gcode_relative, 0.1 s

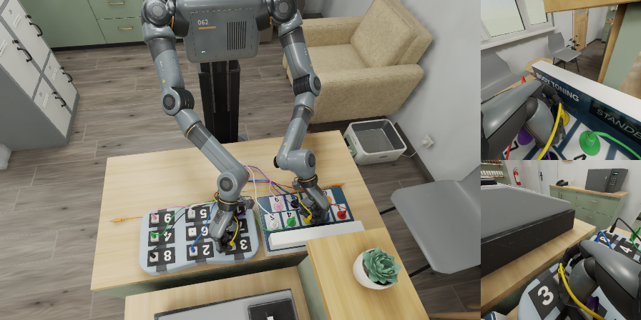R 784 -75 79, 45 33 -83, 48 -88 -9, 0, tips 13 35 107, 25 56 110, 6 45 64, -14 43 57. L 740 206 77, 37 -31 -87, -53 -85 8, 0, tips 13 -35 108, 25 -56 111, 6 -45 63, -14 -43 56. Base. Camera 1006 -110 945, -53 12 -84, 18 98 3

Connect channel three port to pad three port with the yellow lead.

T1 G91 G1 X0.0 Y0.0 Z0.0 A0.0 B0.0 C0.0 S3.2
T1 M100 (thumb) -0.9 -8.1 2.9
T1 M100 (index) 1.0 9.0 2.9
T1 M100 (middle) 0.0 1.7 0.7
T1 M100 (ring) 0.0 -2.3 2.4
T2 G91 G1 X0.0 Y0.0 Z0.0 A0.0 B0.0 C0.0 S3.9
T2 M100 (thumb) 0.1 8.1 2.9
T2 M100 (index) 1.0 -8.0 2.9
T2 M100 (middle) 0.0 1.3 3.6
T2 M100 (ring) 0.0 2.3 2.6
